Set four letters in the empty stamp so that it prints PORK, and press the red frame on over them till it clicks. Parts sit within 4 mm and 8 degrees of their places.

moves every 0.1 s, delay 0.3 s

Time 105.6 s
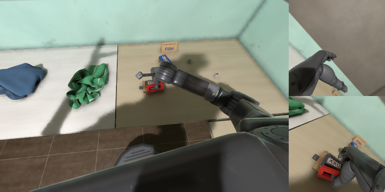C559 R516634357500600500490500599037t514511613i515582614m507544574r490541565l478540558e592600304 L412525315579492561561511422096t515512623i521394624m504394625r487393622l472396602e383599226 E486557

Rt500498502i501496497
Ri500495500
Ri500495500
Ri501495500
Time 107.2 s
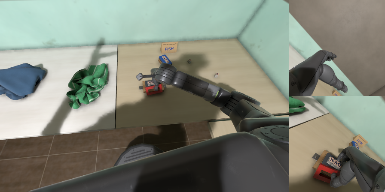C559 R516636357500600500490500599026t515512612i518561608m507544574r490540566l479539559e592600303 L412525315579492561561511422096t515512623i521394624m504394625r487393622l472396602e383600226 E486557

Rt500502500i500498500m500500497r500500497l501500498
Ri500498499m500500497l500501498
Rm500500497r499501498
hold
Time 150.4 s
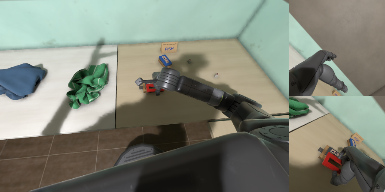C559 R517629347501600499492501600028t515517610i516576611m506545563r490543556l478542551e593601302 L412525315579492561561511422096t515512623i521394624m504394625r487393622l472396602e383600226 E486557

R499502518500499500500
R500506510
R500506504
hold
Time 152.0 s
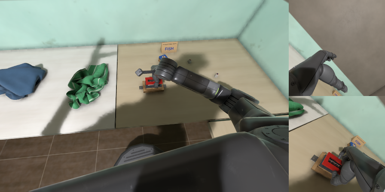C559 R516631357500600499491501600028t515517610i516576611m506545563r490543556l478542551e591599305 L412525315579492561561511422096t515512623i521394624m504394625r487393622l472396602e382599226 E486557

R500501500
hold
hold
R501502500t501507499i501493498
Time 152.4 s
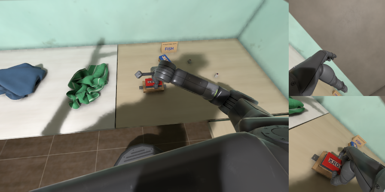C559 R516633357501600500491501600028t515517610i516576611m506545563r490543556l478542551e591600304 L412525315579492561561511422096t515512623i521394624m504394625r487393622l472396602e382599226 E486557

R501505500t501505499i501495498
R501505500t500502500i500498500
Rt500500501i500501501
Rt499499502i500501503
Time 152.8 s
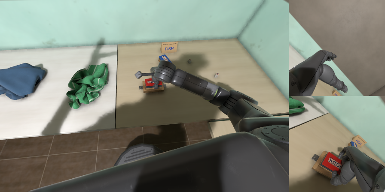C559 R516634357501600500491500600028t515517610i516576611m506545563r490543556l478542551e591600304 L412525315579492561561511422096t515512623i521394624m504394625r487393622l472396602e382599226 E486557

Rt499499503i500501503
hold
Rt500500501
R500497500500500501500
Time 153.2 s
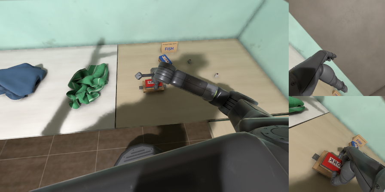C559 R516635357501600500491500600030t515516611i516578613m506545563r490543556l478542551e591601304 L412525315579492561561511422096t515512623i521394624m504394625r487393622l472396602e382599226 E486557

R500495500501499501500t501499496i500502496m500499511r500497511l501497509
R501495500501499501500t502505493i501496493
R501498500t502508494i501492494
Rt501508497i501491497m500500503r500500502
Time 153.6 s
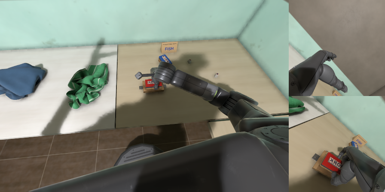C559 R516634357500600500491500600030t515516612i516578613m506544565r490542558l478540553e591600304 L412525315579492561561511422096t515512623i521394624m504394625r487393622l472396602e382599226 E486557

Rt501508500
Rt501505500i501495500
Rt499497499i500498499m500500499l500500499
Rt499496499i500499500m499500500
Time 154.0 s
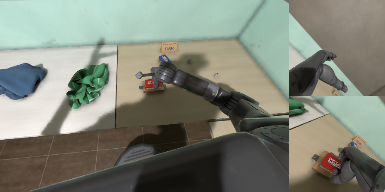C559 R516634357500600500490500600017t517525607i517569607m506543574r490540566l479539560e591600304 L412525315579492561561511422096t515512623i521394624m504394625r487393622l472396602e382599226 E486557

Rt500501500i500499500m499500500
Rt501503501i500499501m500500501
Rt501504500l500500501
Rt500502499i500496499m501500499r500500499l500501500
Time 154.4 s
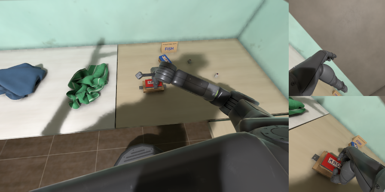C559 R516634357500600500490500600016t516524606i517567607m506543574r490540566l478539559e591600304 L412525315579492561561511422096t515512623i521394624m504394625r487393622l472396602e382599226 E486557

Rt500501500i500499500m500501500r500501500
R500503500t500502499i500497499m500500499
R500508500t500500501i500501500m500500501r500500501l501500500
R501510500
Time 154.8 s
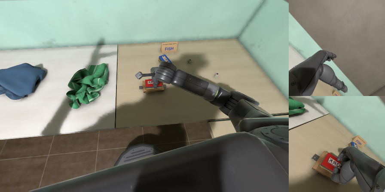C559 R516634357500600500490500600011t517528606i518565607m506543574r490540565l478539559e591600304 L412525315579492561561511422096t515512623i521394624m504394625r487393622l472396602e382599226 E486557

R501511500t500499501
R502514500i499502501
R502517500i499503502
R502517500t501498503
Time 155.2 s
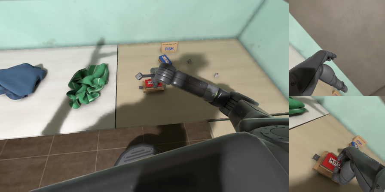C558 R516635358499600501490498599010t517529605i518564606m506543574r490540566l479539559e591601304 L412525315579492561561511422096t515512623i521394624m504394625r487393622l472396602e382599226 E486557

Ri499503503
Ri499503504
Rt501497504
hold
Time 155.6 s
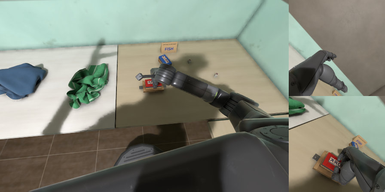C558 R515636359499600502490498599010t517529604i518565606m506543575r490540566l479539559e591601304 L412525315579492561561511422096t515512623i521394624m504394625r487393622l472396602e382600227 E486557

R501513500t502496505i499504505
R501508500
R501502500i499505505
R501497499t502496504i499506504
R501495499t501490503i498512503
Rt499485501i497518501
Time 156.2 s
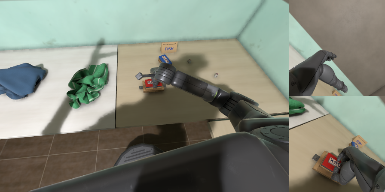C559 R516635358499600501490499599010t517528607i518564608m506543575r490540566l479539559e591601304 L412525315579492561561511422096t515512623i521394624m504394625r487393622l472396602e382599226 E486557

Rt497486503i497523503
R501499500t497491504i499510504
Rt498497503i500500503
Ri501494501
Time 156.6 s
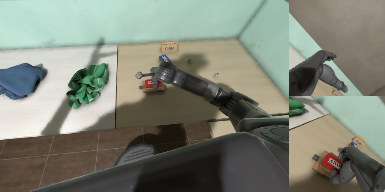C559 R516634357500600500490500600035t517514610i515584612m506543575r490540566l479539559e591601303 L412525314579492561561511422096t515512623i521394624m504394625r487393622l472396602e382599226 E486557

R501502500
R501506500
R501507500t501505494i501495493
Re501498501
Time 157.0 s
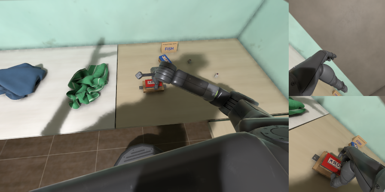C559 R516634357500600501490499599038t515511613i515583614m506543575r490540566l479539559e591601303 L412525315579492561561511422096t515512623i521394624m504394625r487393622l472396602e382599226 E486557

Rt501504495i501496495
Rt500504498i500496499
Rt500504499i500495500
Rt500505499i500498500
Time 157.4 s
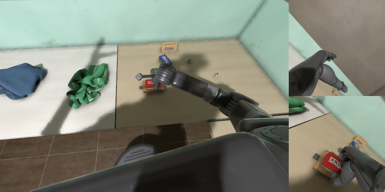C559 R516636357500600501490499599030t516516607i516578608m506543575r490540566l479539559e591600303 L412525315579492561561511422096t515512623i521394624m504394625r487393622l472396602e382599226 E486557

Rt500501500
Rt500503499i500496498m500500498r500500498l500500499
R500499500m500500497r500500497l500500498
R500496500t501504499i501495499m500500497r500500497l500500497
R500495500m500500497r500500497
R501495501t500505499i501494499m500500497r500500497l500500498
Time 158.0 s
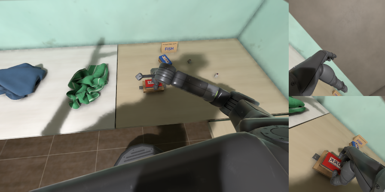C559 R516636357500600501490499600027t516518607i516576607m506544573r490540565l479539559e591600303 L412525315579492561561511422096t515512623i521394624m504394625r487393622l472396602e382599226 E486557

Rt500506499i501493498m500500497r500500497l500501498
hold
Rt500508498i501492497m500500497r500501498l501501498
hold
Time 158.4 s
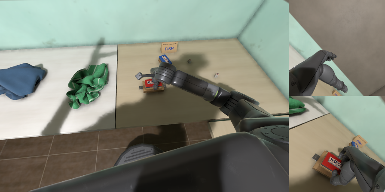C559 R516634357500600500490500599026t517518607i517576608m506544569r490540562l479540556e591600304 L412525315579492561561511422096t515512623i521394624m504394625r487393622l472396602e382599226 E486557

Rt500509498i501491497m500500497r500501498l500501498
hold
Rm500501498r500501498l500501498
R500500500
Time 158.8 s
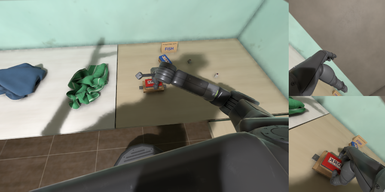C559 R516634357500600500490500599026t516518607i516575608m506544566r490541559l479541553e591600304 L412525315579492561561511422096t515512623i521394624m504394625r487393622l472396602e382599226 E486557

R500503500
R501505500t500507498i501493498m500500499r499501499
R501504500t500502499i500498499r499500500
Rt500499500i500501500m500500501r500500501
Ri500502500m500500501
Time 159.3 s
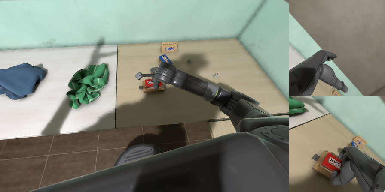C559 R516635357500600501490499599027t516518607i516575608m506545564r490542557l479542551e591601303 L412525315579492561561511422096t515512623i521394624m504394625r487393622l472396602e382599226 E486557

Rt499498501i500502500
Rt500497502i500503501
Rt498493507i499506506m500499502r500499501l500499501
Rt499494506i499505507m500499505r500500502l500498503
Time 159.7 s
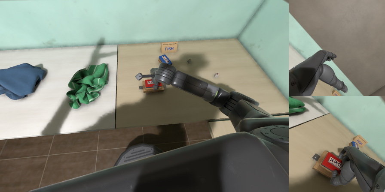C559 R516636357500600501490499599028t516517607i516577608m506544564r490542558l478542551e591601303 L412525315579492561561511422096t515512623i521394624m504394625r487393622l472396602e382599226 E486557

Ri499503504m500499507r500497504l501497504
Rt500500501m500500506r500499506l500499505
R501497500t500501500m500500504
R501488500m500500503r500501503l500500503
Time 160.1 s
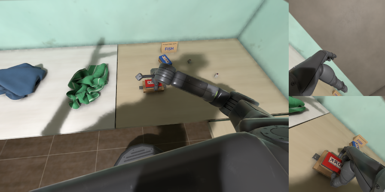C559 R516636357500600500490500600038t515510613i515583614m506543568r490541559l478540553e591601303 L412525315579492561561511422096t515512623i521394624m504394625r487393622l472396602e382599226 E486557

R503477500500500501500r500500502
R511468501499500504500
R521466502499500509500l500500501
R533469503499500514500
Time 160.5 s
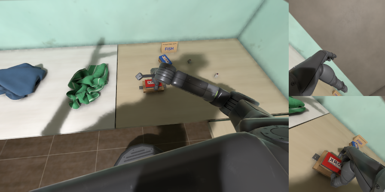C559 R516633357500600500490500600037t515511614i515583614m506543574r490540565l478539558e592599304 L412525315579492561561511422096t515512623i521394624m504394625r487393622l472396602e382599226 E486557

R541474503498500517500
R546475503498500518500e556464468
R545476503498500518500
R540479503498500516500
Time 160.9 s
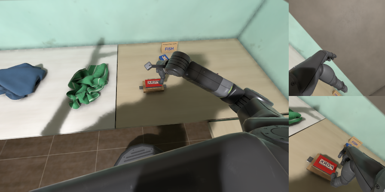C559 R525621358486599499490499600037t515511614i515583614m506543574r491540566l478539559e607592298 L412525315579492561561511422096t515512623i521394624m504394625r487393622l472396602e383599226 E486557

R531483503498500513500
R518489502499500508500
hold
hold
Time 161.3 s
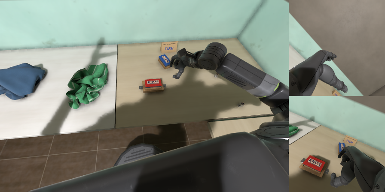C559 R541611359463593497490500600037t515511614i515583614m506543574r491540566l478539559e624575286 L412524315579492561561511422096t515512623i521394624m504394625r487393622l472396602e382599226 E486557

hold
hold
hold
hold
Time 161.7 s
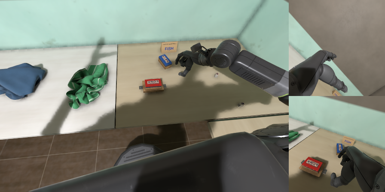C559 R544609359458591496490500600037t515511614i515583614m506543574r491540566l478539559e626572284 L412524315579492561561511422096t515512623i521394624m504394625r487393622l472396602e382599226 E486557

hold
hold
R499500500
hold
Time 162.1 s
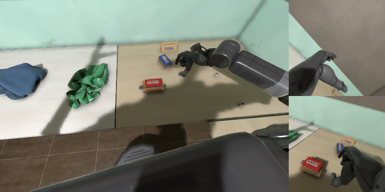C559 R544609359458591496490500600037t515511614i515583614m506543574r491540566l478539559e626572284 L412524315579492561561511422096t515512623i521394624m504394625r487393622l472396602e382599226 E486557

hold
hold
hold
hold
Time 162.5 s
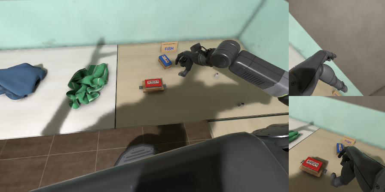C559 R544609359458591496490500600037t515511614i515583614m506543574r491540566l478539559e625573285 L412524315579492561561511422096t515512623i521394624m504394625r487393622l472396602e382599226 E486557

done
